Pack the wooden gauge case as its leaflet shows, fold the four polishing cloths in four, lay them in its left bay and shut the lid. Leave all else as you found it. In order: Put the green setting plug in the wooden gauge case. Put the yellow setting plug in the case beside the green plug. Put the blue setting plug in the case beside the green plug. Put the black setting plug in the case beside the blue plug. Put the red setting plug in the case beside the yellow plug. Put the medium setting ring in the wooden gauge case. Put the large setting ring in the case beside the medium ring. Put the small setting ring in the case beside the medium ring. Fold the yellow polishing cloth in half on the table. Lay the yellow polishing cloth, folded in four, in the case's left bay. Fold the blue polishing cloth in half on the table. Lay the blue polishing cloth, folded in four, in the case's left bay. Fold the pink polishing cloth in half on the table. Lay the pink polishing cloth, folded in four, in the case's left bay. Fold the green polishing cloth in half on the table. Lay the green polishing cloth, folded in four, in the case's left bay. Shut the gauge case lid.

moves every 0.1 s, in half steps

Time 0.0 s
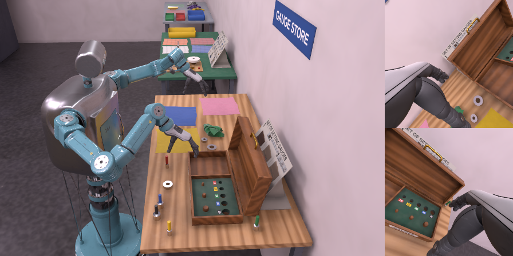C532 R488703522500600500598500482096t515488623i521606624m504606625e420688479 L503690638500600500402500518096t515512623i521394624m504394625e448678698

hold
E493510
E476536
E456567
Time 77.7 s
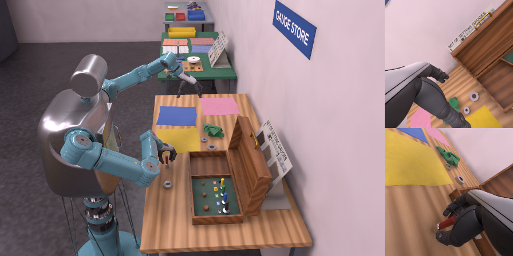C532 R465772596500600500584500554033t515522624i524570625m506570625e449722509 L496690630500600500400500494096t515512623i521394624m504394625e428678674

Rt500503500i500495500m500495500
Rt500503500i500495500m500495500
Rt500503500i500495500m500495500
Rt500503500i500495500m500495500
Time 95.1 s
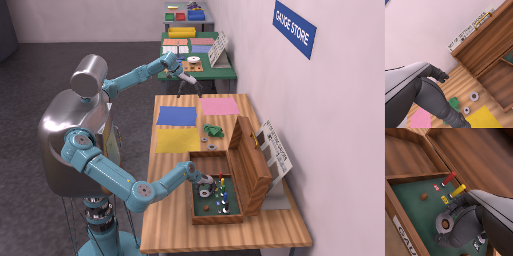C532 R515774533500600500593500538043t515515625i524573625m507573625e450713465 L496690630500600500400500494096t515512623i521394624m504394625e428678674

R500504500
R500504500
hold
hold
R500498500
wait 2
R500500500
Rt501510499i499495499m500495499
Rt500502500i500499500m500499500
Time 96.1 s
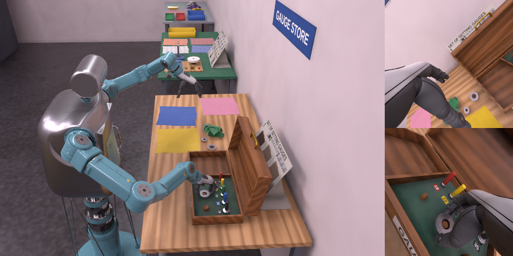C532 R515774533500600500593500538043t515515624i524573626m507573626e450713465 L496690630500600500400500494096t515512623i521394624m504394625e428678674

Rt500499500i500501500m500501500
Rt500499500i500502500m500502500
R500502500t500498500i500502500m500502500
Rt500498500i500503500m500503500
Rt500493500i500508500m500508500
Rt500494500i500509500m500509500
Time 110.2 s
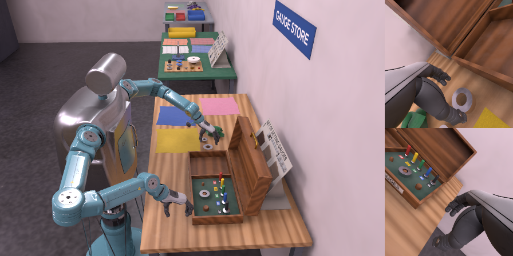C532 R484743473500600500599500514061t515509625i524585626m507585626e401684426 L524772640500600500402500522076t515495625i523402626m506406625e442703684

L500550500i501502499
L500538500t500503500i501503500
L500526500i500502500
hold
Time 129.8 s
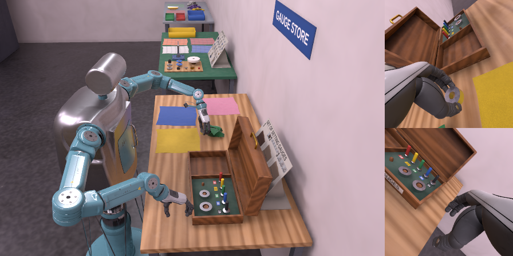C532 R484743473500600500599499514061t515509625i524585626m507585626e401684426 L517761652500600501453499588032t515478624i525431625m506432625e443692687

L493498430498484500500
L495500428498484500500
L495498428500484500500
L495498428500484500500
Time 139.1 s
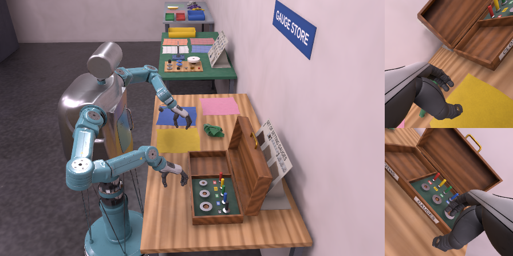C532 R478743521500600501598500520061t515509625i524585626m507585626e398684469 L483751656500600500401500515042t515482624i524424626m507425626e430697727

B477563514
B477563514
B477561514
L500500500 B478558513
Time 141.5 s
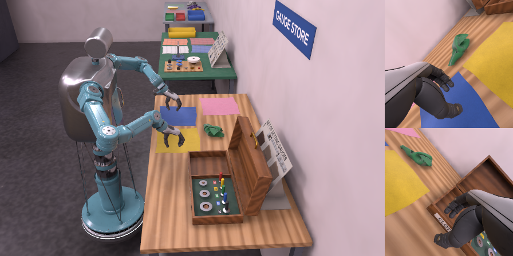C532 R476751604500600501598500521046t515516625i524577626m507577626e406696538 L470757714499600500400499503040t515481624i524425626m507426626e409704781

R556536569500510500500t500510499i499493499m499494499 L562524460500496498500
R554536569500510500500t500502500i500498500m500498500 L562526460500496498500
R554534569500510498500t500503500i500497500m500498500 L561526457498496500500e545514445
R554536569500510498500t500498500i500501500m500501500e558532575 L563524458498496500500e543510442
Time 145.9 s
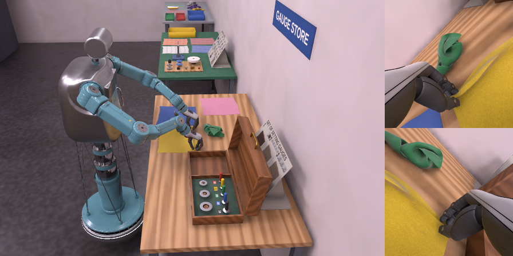C532 R505782638501600500600499504006t516534624i524553626m506556625e433718583 L501781695500600500400500496006t516469625i525450626m507447626e427716746

Rt500505500i500494499m500496500 L498506502t501482495i497508497m499508496
Rt500505500m500496500 Lt502474491i496510496m499510494
Rt500506500i499496499m500495500 Lt502474490i497510496m499511494
R500506498t500502499m500495500 L500506500
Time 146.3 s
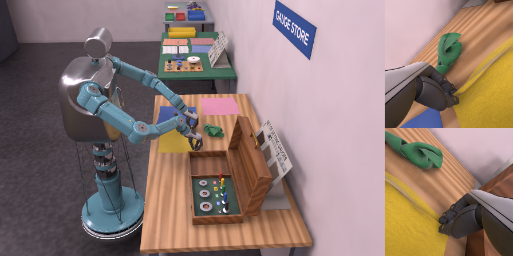C532 R505781638500600500600500504002t515535626i525550626m506553626e433718583 L501782695500600500400500496000t517464625i524450626m507451624e427717746

Rm500494499
Rt500510497i498495498m500497498 L500508500t501476491
Rt501519495i497492497m499495497 Li496511495
Rt502526491i496489495m499492494 L500506500
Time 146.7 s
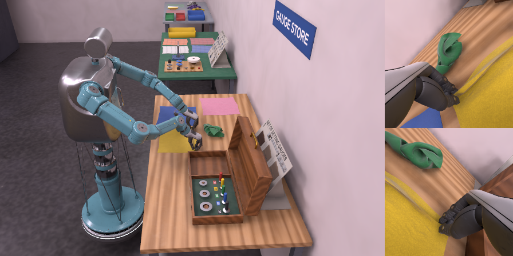C532 R505781638500600500600500504000t515535625i524549625m506552625e433718583 L501782695500600500400500496000t517464625i525451625m507451624e427717746

R500506498t502527490i496488495m499490494 Lm498508496
hold
Rt502525490m498491495 Lm499509496
Ri495492496
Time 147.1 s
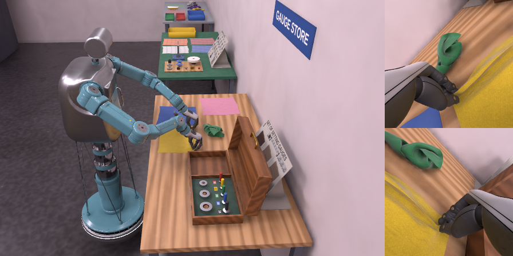C532 R505781638500600500600500504000t514537625i525545624m507551625e433718583 L501782695500600500400500496000t518463625i526451625m506451624e427717746

hold
hold
hold
hold
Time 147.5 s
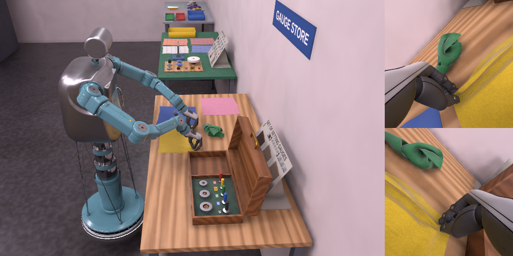C532 R504781638500600500600500504000t514538625i525546624m505551625e433718583 L501782695500600500400500496000t518463625i527450625m507452624e427717746

R498500496 L498500502
R496492494 L496494502
R496484494 L494484502500498498500
R492478494i496493497 L492474502
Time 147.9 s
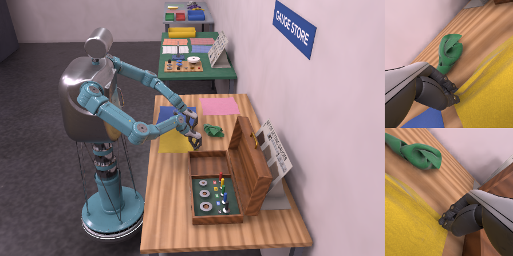C532 R504779638500600500600500504000t515546622i525545624m505549623e433718581 L500779695500600500400500496000t518463625i527450626m507452624e427716747

R490472499t503514494 L490472501
R488472499 L488472499
R488472497t503514494i496491496 L488472499
R488474497 L488474499
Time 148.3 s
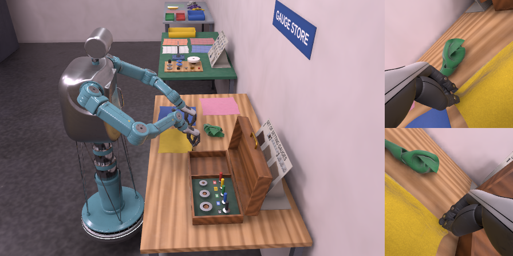C532 R501773637500600500600500504000t514546622i524546624m505548623e432716578 L497773695501600500400501495000t518463625i527450626m507452624e426715750

R492480500 L490482499
R496488500 L494488500
R498494500
hold
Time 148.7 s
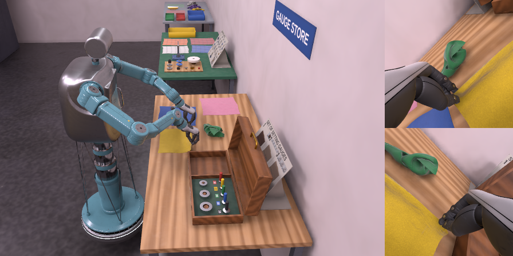C532 R500771637500600500600500504000t514546622i524545624m505548623e432715577 L496771695501600500400501495000t518463625i527450626m507452624e426714752

hold
hold
R492492500 L492490500500500498500
R482480501500500496500 L482480499500500496500
R472468500500500492500 L472470500500500494500
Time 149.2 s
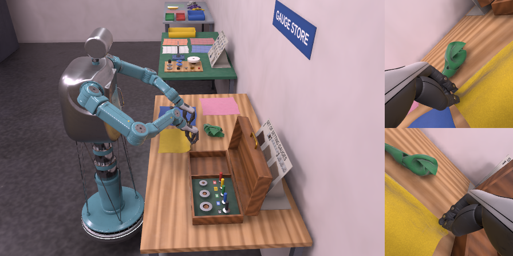C532 R498769637501600500600499504000t514546622i524545624m505548623e432715575 L495769695502600500400502495000t518463625i527450626m507452624e426714753

R464464500500500492500 L464464498500502492500
R460464500500500492500e492492473 L460462498500502492500e490490529
R456468499499500490500e489492475 L456468497501500490500e489492525
R454474499499500488500e485500477 L454476499501500488500e485500523
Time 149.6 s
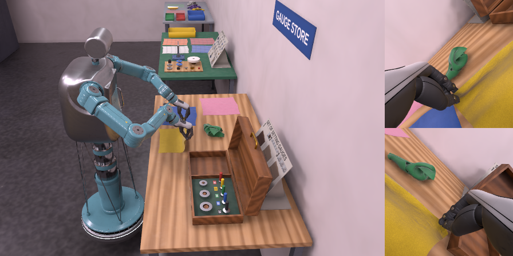C532 R491761637508600500600492504000t514547622i524545624m505548623e430714570 L487762694509600500400509496000t518463625i527450626m507452624e423712759

R450484499501500486500e481508477 L450484499501500486500e481508521
R448496499501500486500 L448494497501500486500e481514519
R448502499501500486500 L448502497501500486500e479516515
R450512497501500486500 L450512497501500486500
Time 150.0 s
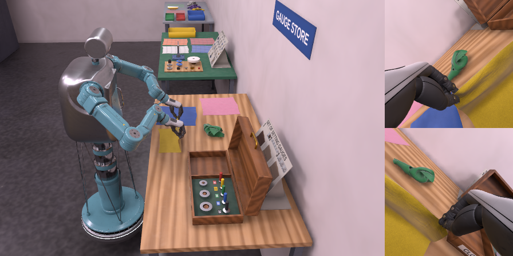C532 R480760637519598500598481504000t514547622i524545624m505548623e425717565 L476760694519598501402519496000t518463625i527450626m507452624e419715763

R450518497501500484500 L450520497501500486500
R450530497501500486500 L450530497501500486500
R452536499501500486500 L452536499501500484500
R456540499499500486500 L456540499501500484500
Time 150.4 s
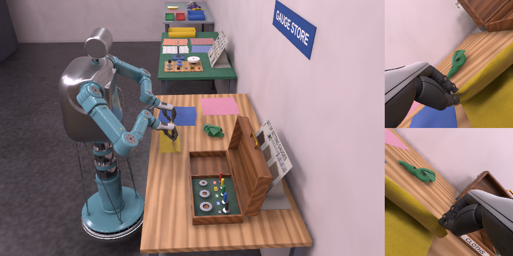C532 R470765637529596501596471504000t514547622i524545624m505548623e418722563 L466765694530595501405530496000t518463625i527450626m507452624e413721764

R458540498499500486500 L458540498501500486500
R462540498501500486500e472522498 L462540498501500486500e478524497
R466540498501500486500e476520499 L466540498501500488500
R476532499501500490500 L476532499500500492500
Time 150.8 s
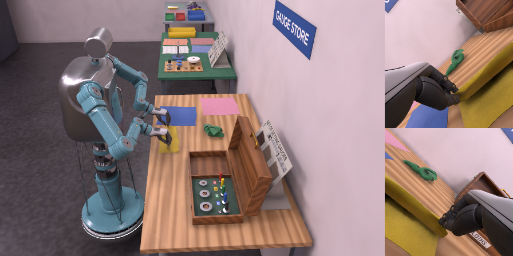C532 R463773636539592501592461504000t514547622i524545624m505548623e412727562 L459773693539592501408539496000t518463625i527450626m507452624e408727764

R484522499500500494500 L484522499500500494500
R492510500 L492510500
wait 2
Rm500494497
Rt502506497i499499499m500499499 Lt499484494i496506498m499501498
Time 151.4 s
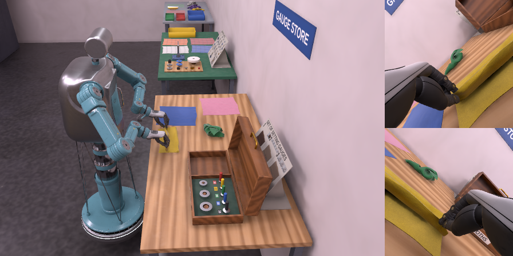C532 R460776636542591501591458504000t514547622i524545624m505548623e410729562 L457776693542591501409542496000t518463625i527450626m507452624e406728763

Rt501491501i500510501m501511501 Lt497499498i498493500m500489500
Rt501481503i501520502m501519503 Lt497511500i499484500m500483501
Rt501479503i499521501m501516502 Lt497514500i498482499m500483501
Rt500483502m501513501 Lt498514501i499485500m500485501
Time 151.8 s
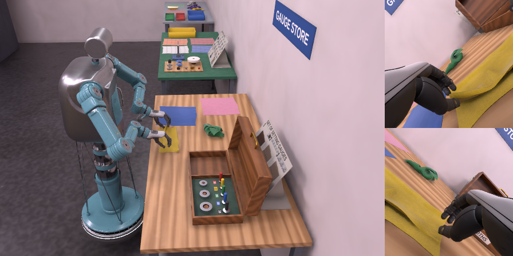C532 R461776636542591501591458504020t515530625i524564626m506565626e410729562 L457776693542591502409542496022t515472624i524435625m507435625e406728763

Ri499508500 Lt499506500m500493501
Lt500502500i500498500
hold
hold
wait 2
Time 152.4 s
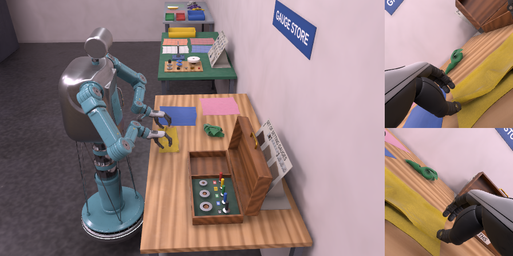C532 R461776636542591501591458504030t515524625i524569626m506570625e410729562 L457776693542591502409542496030t515476624i524431625m507430626e406728763

R488498499t500496500i500504500m500504500 L486498499t500504500i500495500m500496500
R476492497t500495500i500505500m500505500 L476492501500502500500m500495500
R477482489500492504500 L475482509502508504500t500504500
R487474479498482508500 L487472519504516508500
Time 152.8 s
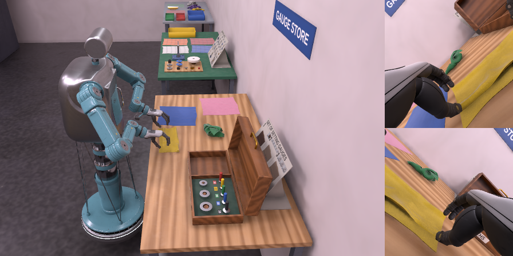C532 R457773635540592503591460507039t515520625i524574626m507574625e409728560 L452773694540592501408540500039t515480624i524426625m507426626e405728765

R502468470495476512500 L500466528503524514500
R512466467495472516500 L510464533503528518500
R516462465495472518500 L514462535503528518500
R516462465497472518500 L514462535503530518500
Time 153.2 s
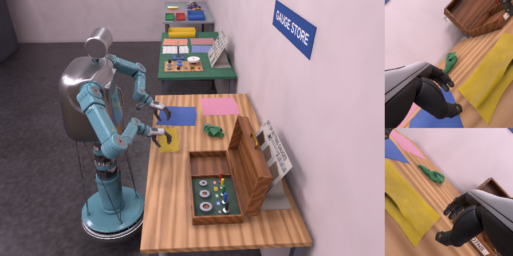C532 R458766628529596506592471527040t515519625i524574626m507574625e409715548 L454766701528596496406529520039t515480624i524426625m507425626e404715778

R516462465497470518500 L514462535503530518500e491418552
R516464467495472518500 L514462533503528516500e492422542
R514472473497478514500 L511470525501520512500
R509482482500486508500 L507482516499514510500
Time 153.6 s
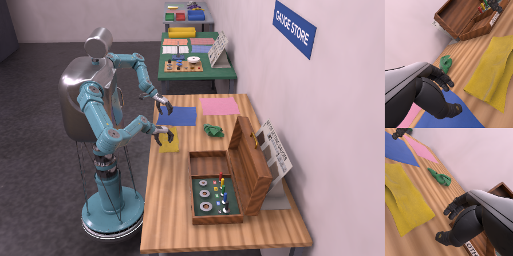C532 R461759622517598508588481544040t515519625i524574626m507574625e407701540 L456759707518598494409519536039t515480624i524426625m507425626e402700786

R504492492500494504500 L504492508
R500498498
R500500500
hold
hold
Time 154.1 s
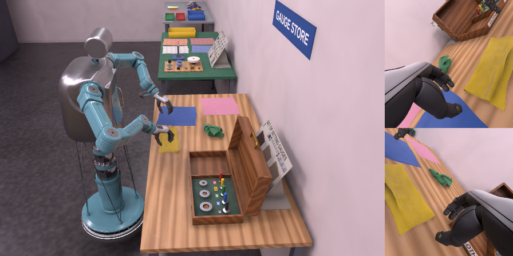C532 R461759621516598508587482545040t515519625i524574626m507574625e407699539 L456759708516598493409517538039t515480624i524426625m507425626e401698787

R512506509500508504500t500503500i500498500 L510506493502492502500t500498500m500501500
R523514519498516506500t501508499i500496499m500497499 L523514483502484506500t501492499i500503500m500504499
R536520532497522510500t500504500m500498500e555526547 L536522474501476510500t500497500i500502500m500503500
R544526539497528512500t500504499i500497499e565530560 L544524469501472510500t500495499m500502499
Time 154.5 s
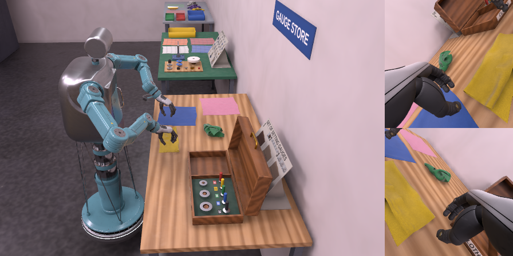C532 R466762626511599505593488534032t515525624i524571625m506573625e413702545 L461762704511599496404512526032t515476624i524428625m507428625e408701782

R548526541495532512500t500508498i499495499m500497499e564532570 L548526467501468512500t501490498i499505499m500505499
R550528541495532512500t500499500i500501500m500499500e558532573 L548528467503468512500t500499500i500501500m500501500
R548532541497532512500t500503499i500499500m500498499e552530575 L546534467503468512500t500496499i500503499m500503499
R544540539497530512500t500495501i500502501m500499501 L544540469501470510500t499506502i500499501m500499501
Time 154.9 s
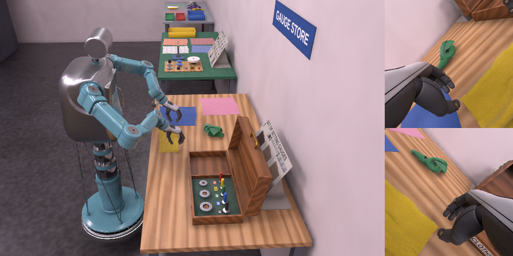C532 R475768633504600501599496514028t515527624i524569625m506571625e426709560 L470768698504600499400504506026t516472623i524430625m507431625e419707768

R530550528498522508500 L531550478502478508500t500505501
R517558515t500496501m500500501 L517558489
R506552504500504500500 L506550496500496500500
R500538502 L502536498t500501500
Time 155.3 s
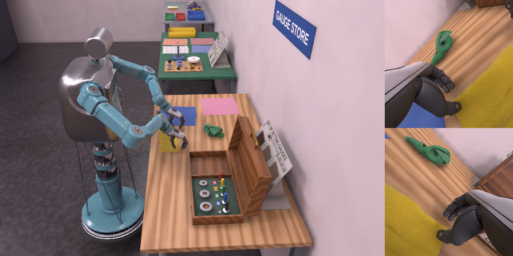C532 R479778637499600500600501504031t515524624i523570625m506570625e428715569 L474778694500600500400500496031t515476624i524430626m507430625e422714760

R500520500 L500520500e500502496
Le502496498
hold
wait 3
R500502500 L500502500
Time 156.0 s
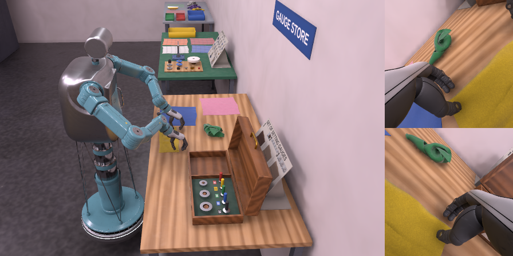C532 R479781637500600500600500504032t515524624i523570625m506570625e428716569 L474781694500600500400500496032t515477624i524430626m507430625e422714759

L500504500
R500504500 L500506500
L500506500
R500504500 L500506500
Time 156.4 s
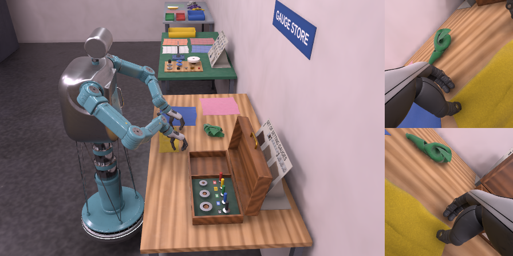C532 R479781637500600500600500504032t515524624i523570625m506570625e428716569 L474782694500600500400500496032t515477624i524430626m507430625e422714759

R500506500
hold
Rt500505500i500495500m500495500 Lt500495500i500506500m500505500
R500504500
Ri500495500m500494500 L500504502i500507500m500505500
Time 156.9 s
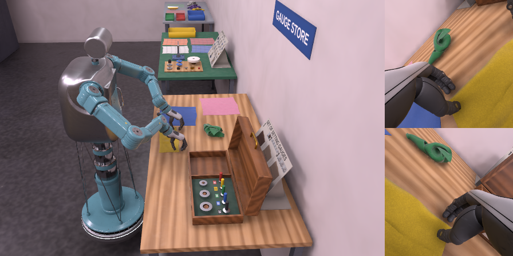C532 R479782637500600500600500504025t515526624i523566626m506566626e428717569 L474782694500600500400500496025t515474624i524435626m507434625e422714759

Rt500505500i500494500m500494500 L502504502t500495500i500507500m500506500
Rt501505500i500495500m500495500 Lt500495500i500507500m500505500
Ri500494500m500494500 Li500507500m500506500
Rt501505500i500494500m500494500 Lt501495500i500507500m500506500
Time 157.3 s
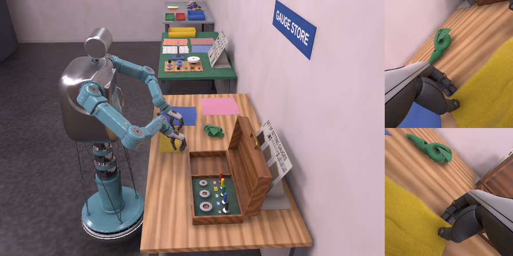C532 R479781637500600500600500504015t515530625i523560626m506560626e428717569 L474782694500600500400500496014t514470625i524442626m507440626e422714759

Rt500505500i500494500m500494500 Lt501495500i500507500m500506500
Rt500505500i500494500m500494500 Lt501494500i500507499m500506500
Rt500506500i500494500m500494500 Lt500494499i500508498m500506499
R502504498t500507499i500494499m500494499 Lt500493499m500506499
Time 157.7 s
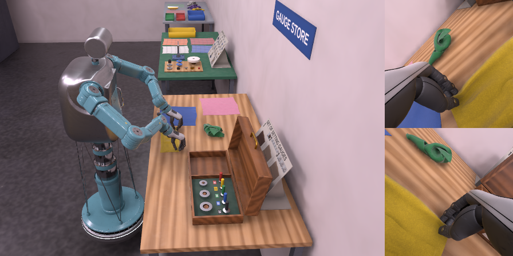C532 R479781637500600501600500504007t515532625i524554626m507554626e428717569 L474781694500600500400500496004t515467625i524449626m507446626e422714759

Rt500503499i500493498m500493499 Lt500498499m500506499
Rt500504499i500497499m500497499 Lm499506499
Rt501512497i498494498m499495497 Lt501494498i499502499m499503498
Rt502520494i497491497m499492495 Lt502485496i498505498m499506496
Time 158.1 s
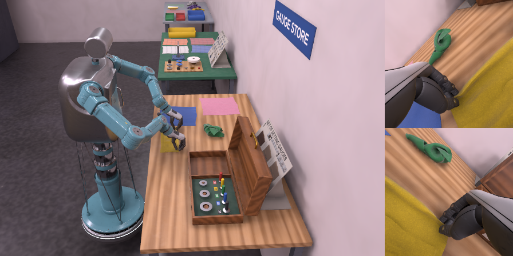C532 R480781637500600501600500504002t515534625i524552626m507551626e428716569 L475781694500600500400500496003t515468625i524451625m507449626e422714759

Rt503524491i496489495m499490494 Lt503477493i497508497m499509495
Ri497488495 Lt503477492i496509496m499510494
Rt503522491 L498504500i496510496
Lt502478492m498510495
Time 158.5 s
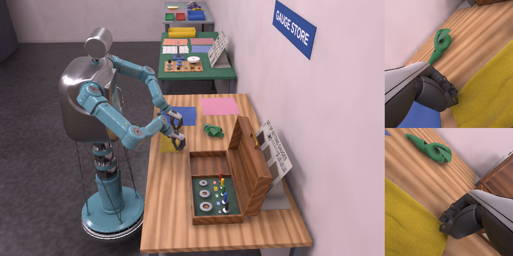C532 R480781637500600501600500504000t515537624i525550626m509551625e428717569 L475782694500600500400500496000t515464624i523450626m507449625e422714759

hold
Li497511495
hold
R498498500 L498500502
R496486500498500500500 L498488502i498512495
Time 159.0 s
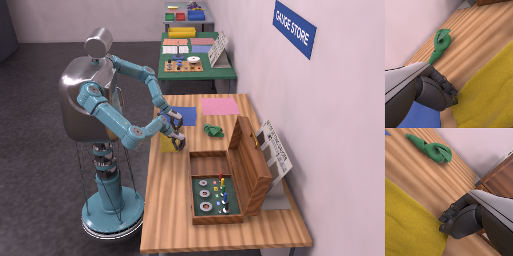C532 R479781637500600500600500504000t515537624i525550625m509551625e428717569 L474782694500600500400500496000t514463624i522450626m504449625e422714759

R494468500 L496468502502502500500
R488450499 L490450499m501510494
R480440499 L484438499
R474432498 L482430499500500502500
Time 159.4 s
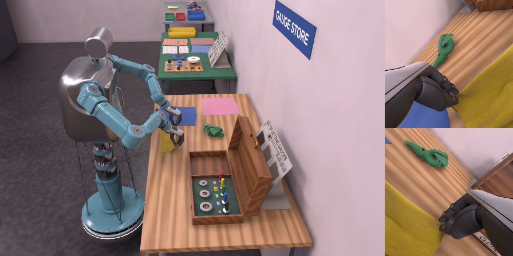C532 R477772637500600500600500504000t515537624i525550625m509551625e428714567 L472772694501600501400501496000t515463624i525450625m506449625e422711762

R474428498e507468484 L480428499e509466515
R476430499 L482430499e512464509
R480434499 L484432499e510468509
R484434499 L488434499e508470506
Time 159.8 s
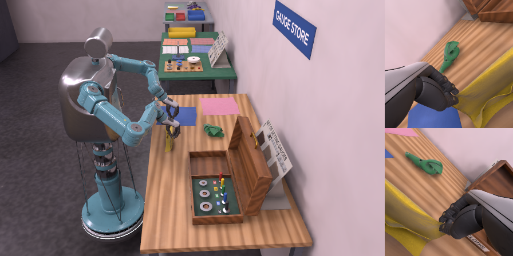C532 R472757637500600500600500504000t515537624i525550625m509551625e430708564 L469757694500600500400500496000t515463624i525450625m506449625e424704764

R488432499 L492432502e508470504
R490432499 L494432502e510468505
R492440500 L496442500e510472503
R494456500 L498458500e506478500
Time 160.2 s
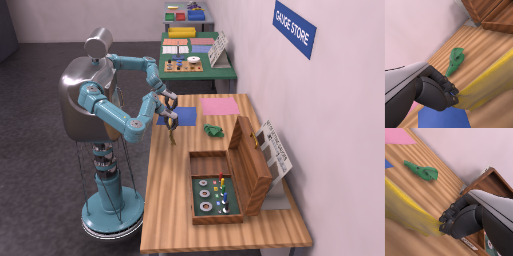C532 R470744637500600500600500504000t515537624i525550625m509551625e432702563 L467744694500600500400500496000t515463624i525450625m506449625e426698765

R498474500 L498476500
L500490500
L500498500
hold
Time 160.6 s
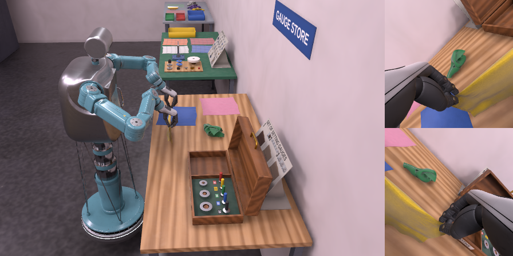C532 R469740637500600500600500504000t515537624i525550625m509551625e432700563 L467740694499600500400499496000t515463624i525450625m506449625e426696765

hold
hold
hold
hold
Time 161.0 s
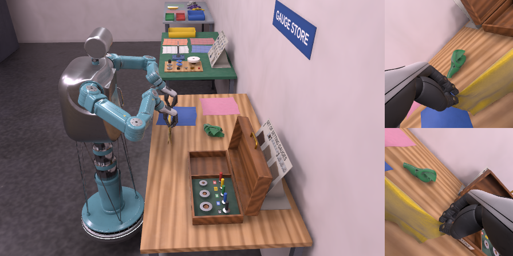C532 R469740637500600500600500504000t515537624i525550625m509551625e432700563 L467740694499600500400499496000t515463624i525450625m506449625e426696765

hold
hold
hold
hold
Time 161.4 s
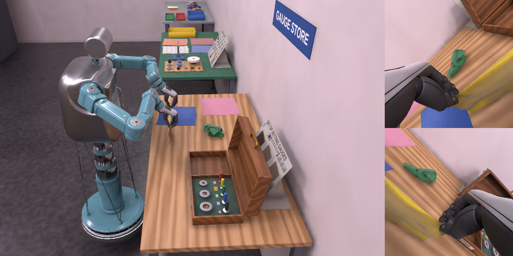C532 R469740637500600500600500504000t515537624i525550625m509551625e432700563 L467740694499600500400499496000t515463624i525450625m506449625e426696765

R488504499 L488506499
R478512499 L478512499500498498500
R480522497 L480522499
R490532497500498500500 L490530499
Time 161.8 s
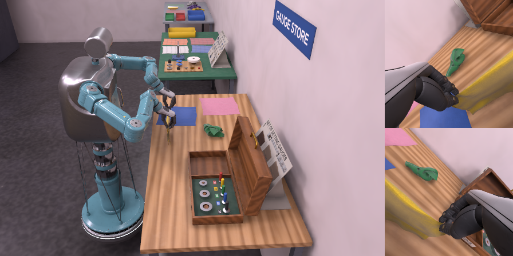C532 R466743636500600500600500504000t515537624i525550625m509551625e431702563 L464743694501600500400501496000t515463624i525450625m506449625e425698765

R508540498 L508540502
R522544499 L524544503
R530546502 L532546502
R534546502 L534546502
